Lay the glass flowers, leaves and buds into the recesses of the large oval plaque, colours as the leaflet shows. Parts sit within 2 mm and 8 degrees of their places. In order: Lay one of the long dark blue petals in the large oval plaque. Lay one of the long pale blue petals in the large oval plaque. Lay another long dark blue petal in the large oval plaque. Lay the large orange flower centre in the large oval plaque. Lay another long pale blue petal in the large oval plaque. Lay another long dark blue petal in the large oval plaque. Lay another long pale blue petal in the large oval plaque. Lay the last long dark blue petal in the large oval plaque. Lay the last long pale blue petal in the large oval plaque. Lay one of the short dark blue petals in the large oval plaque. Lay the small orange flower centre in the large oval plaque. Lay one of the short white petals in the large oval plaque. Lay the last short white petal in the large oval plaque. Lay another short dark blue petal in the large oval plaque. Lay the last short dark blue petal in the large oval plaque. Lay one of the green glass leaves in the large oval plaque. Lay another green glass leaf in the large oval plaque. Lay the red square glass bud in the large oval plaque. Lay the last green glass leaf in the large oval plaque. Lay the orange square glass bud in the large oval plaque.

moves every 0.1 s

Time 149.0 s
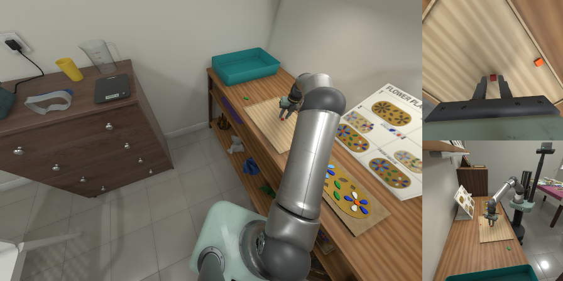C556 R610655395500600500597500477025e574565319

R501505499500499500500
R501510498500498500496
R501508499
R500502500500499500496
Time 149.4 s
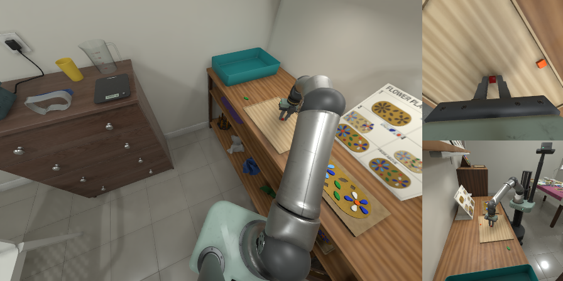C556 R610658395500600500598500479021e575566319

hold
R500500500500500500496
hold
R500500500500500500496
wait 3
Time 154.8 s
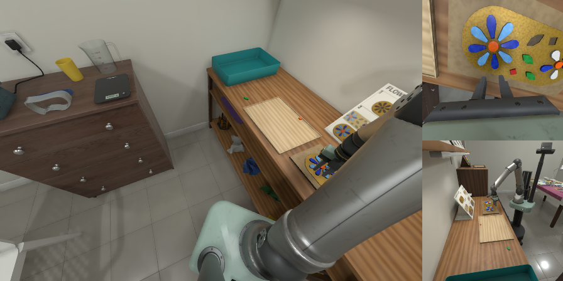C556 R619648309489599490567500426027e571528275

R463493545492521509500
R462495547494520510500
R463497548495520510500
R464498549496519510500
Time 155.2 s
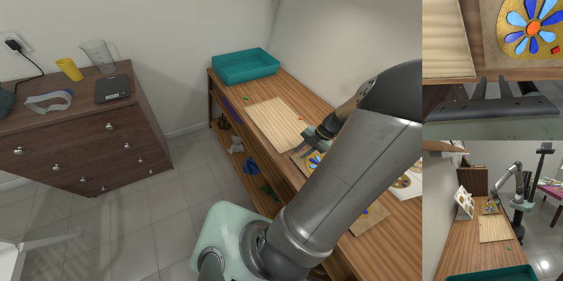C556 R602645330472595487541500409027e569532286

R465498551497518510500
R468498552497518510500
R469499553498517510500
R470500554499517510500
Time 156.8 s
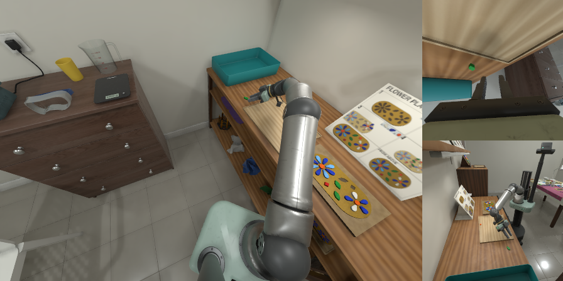C556 R563647428434566536451499413027e572579327

R497509552505513505500
R499510539504510504500
R502511526503507503500
R503508514
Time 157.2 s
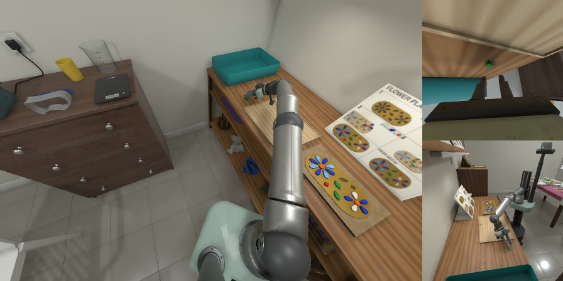C556 R561652446436559549439499421027e573600332

R503506505502502500500
R502502501
hold
hold
R500500500
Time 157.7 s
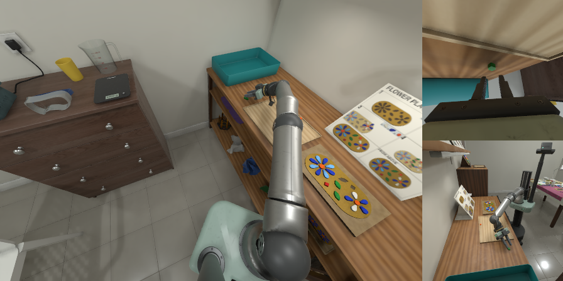C556 R562653446436559550438500421027e573601332

R500501500
R500503500
R501505500
R501510500
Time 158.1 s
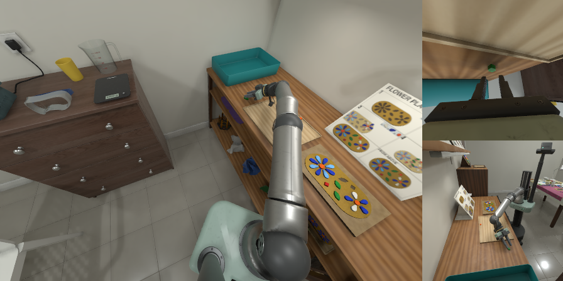C556 R562654446437559550438500421027e573602332

R500514500
R500510500
hold
R500500500
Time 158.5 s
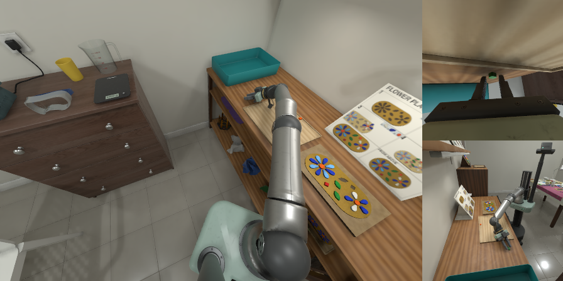C556 R562658446437559550438500421027e573604332

R500500500500500500496
hold
R500500500500500500496
hold
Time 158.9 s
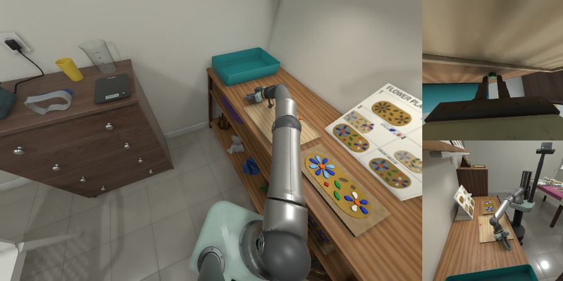C556 R562658446437559550438501421019e573604332

R500500500500500500496
hold
R500500500500500500496
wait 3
R500490500
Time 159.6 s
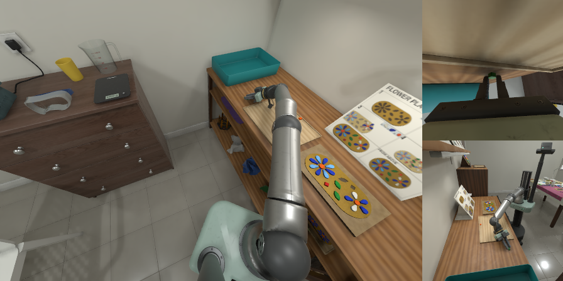C556 R562658446437559550438500421016e573604332

R500480499
R504479492
R510485484499499500500
R518487471499498500500
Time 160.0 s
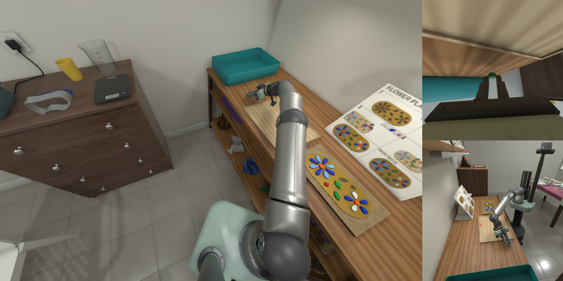C556 R564650443436559550438500421016e574593330

R525489459500497500500e510451482
R529490451500496500500
R531493448499496500500
R532494447499496500500
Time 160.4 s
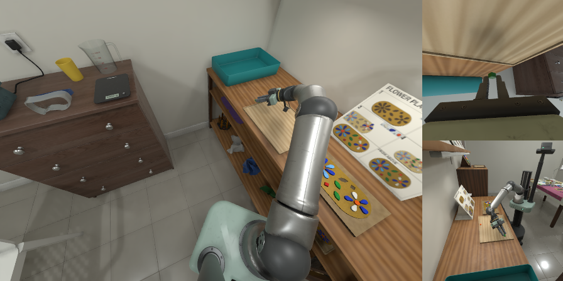C556 R576646423434559547442500419016e580573321

R532494447500496500500
R532496447500495500500
R532497447499495500500
R533497447499496500500
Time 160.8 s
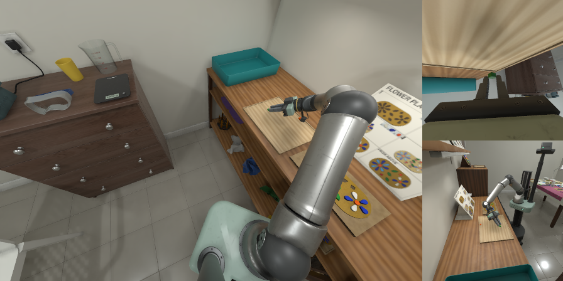C556 R590644399432559543447501415016e587562310

R533498447499496500500
R533499447500496500500e514489482
R533499447500496500500
R533499447499496501500
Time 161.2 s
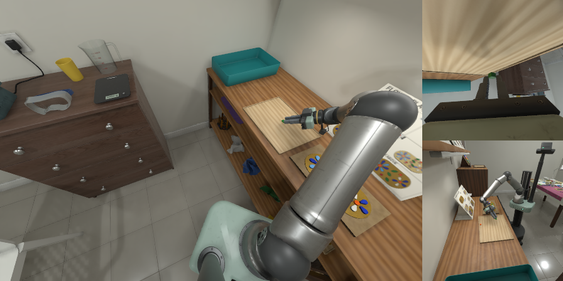C556 R604643376430559540451501413016e593556301

R534500446499496501500
R533500447500496500500
R533501447500496500500
R533502447499496500500
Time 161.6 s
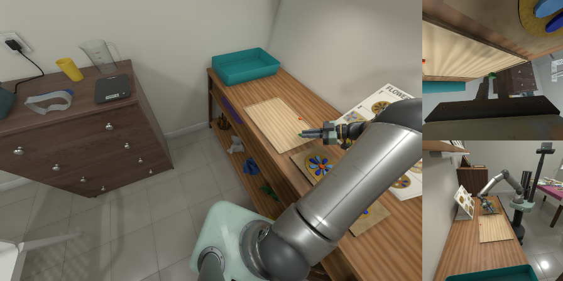C556 R619643352427559536456501410016e601554293

R533502447499496500500
R533503447500496500500
R533504448500496500500
R532504448500496500500
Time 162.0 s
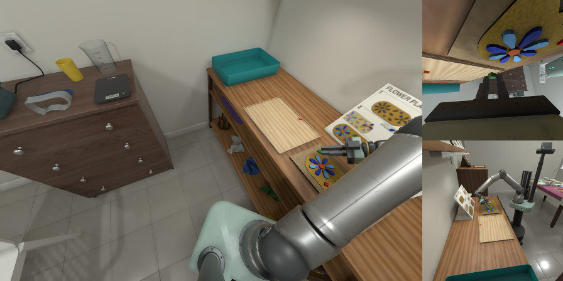C556 R633644329425559531461500408016e609556285

R532505449500496500500
R530507452499496500500
R527509456499497500500e518515489
R520511467500498500500
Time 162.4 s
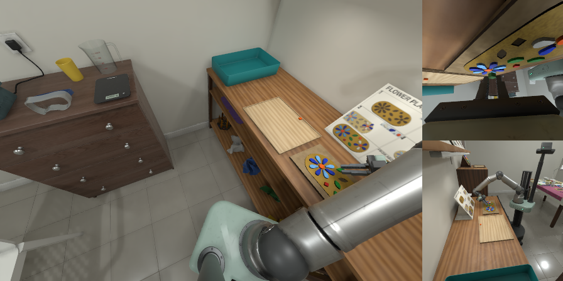C556 R645647310424559527466500406016e618561278

R513512479500498500500
R506511490
R502508498
R500505501
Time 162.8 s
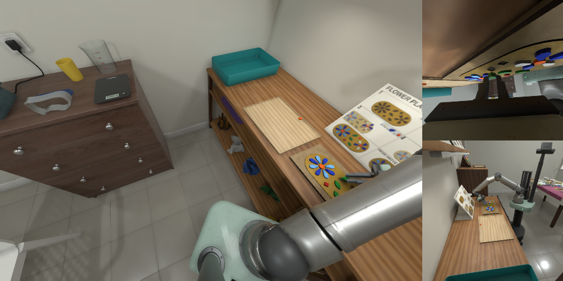C556 R650652301423559526468500405016e622566277

hold
hold
hold
R500503500
R499506500
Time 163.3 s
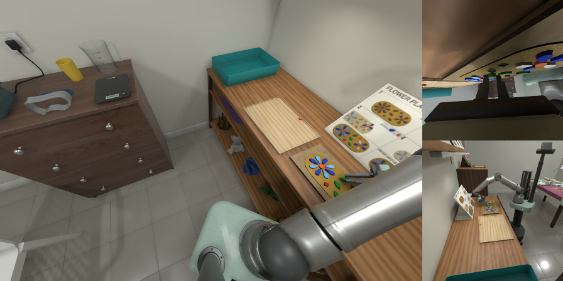C556 R650653302423559526468500405016e622566277

R499507501
R500506501
hold
R500501500
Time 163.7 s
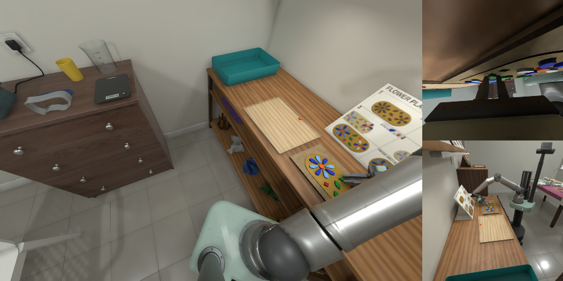C556 R650655302423559526468500405016e623568277

hold
hold
R500500500500500500510
R500500500500500500506
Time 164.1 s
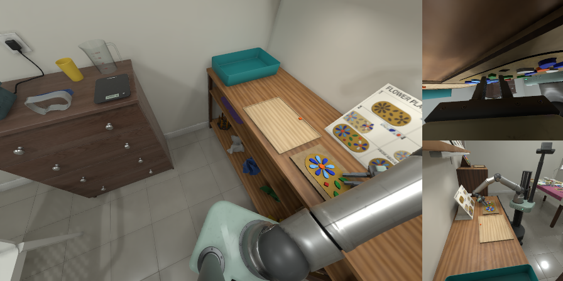C556 R650655302423559526468500405024e623567277

hold
hold
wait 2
R500494500
R499488501500500499503
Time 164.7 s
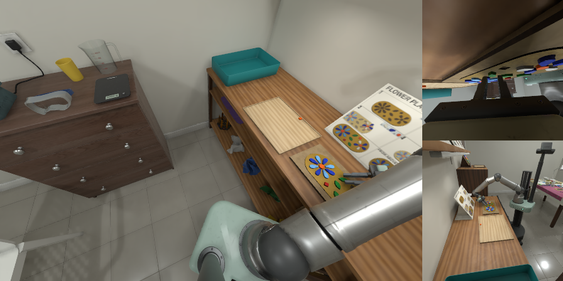C556 R650653302423559526468500405022e622567277

R496484507499498497500
R492483516498496494500
R488485530497492490500
R484488542496489486500
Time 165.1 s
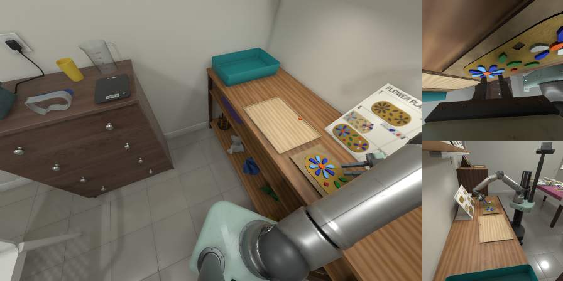C556 R646647312429569517477500403025e615559281

R484492550497488483500
R486495553497488482500
R489498556498488482500
R491499557499488482500
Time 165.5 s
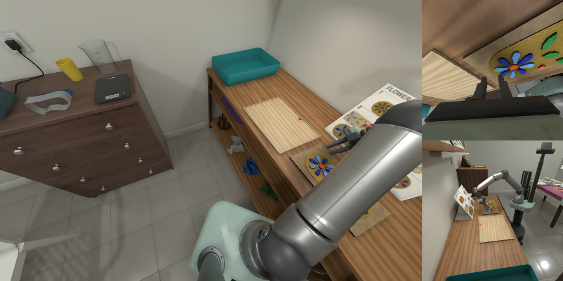C556 R640645336449586503495500400025e601554293

R494501557500489482500
R495503559501489483500
R496504559501489484500
R497505559502490484500
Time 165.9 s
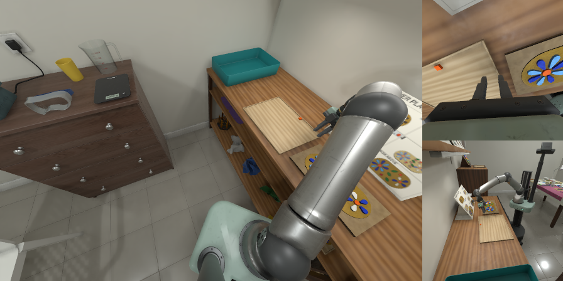C556 R638646362472596496512500401025e592559305

R498506559503491485500
R499508559503491486500
R499511556503491487500
R499513549503492488500
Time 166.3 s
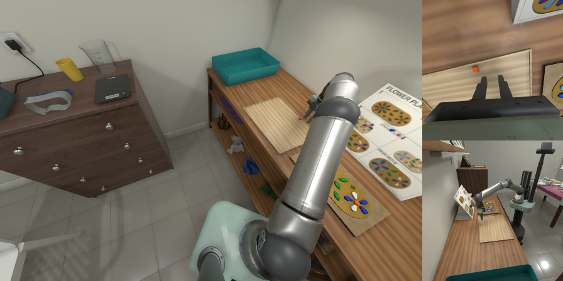C556 R637649384491600498525500403025e587572317

R500514536503495492500
R500515523502497495500
R501511511
R501506503
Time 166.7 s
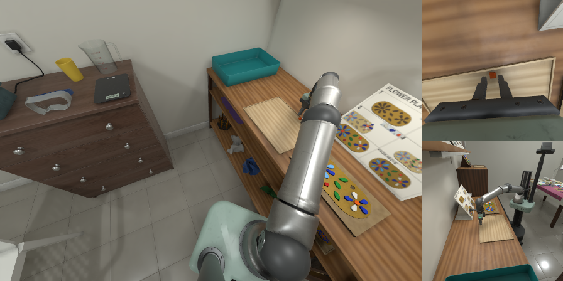C556 R637655396500600500530500405025e587582322

R502503499
hold
hold
hold
R500502500500499500500
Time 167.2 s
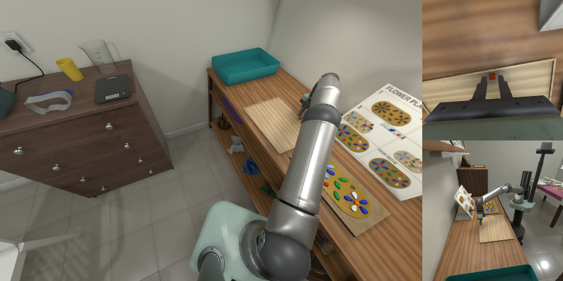C556 R637655396500600500530500405025e587582322

R499504499
R499507499500499500500
R500507500
R501505500
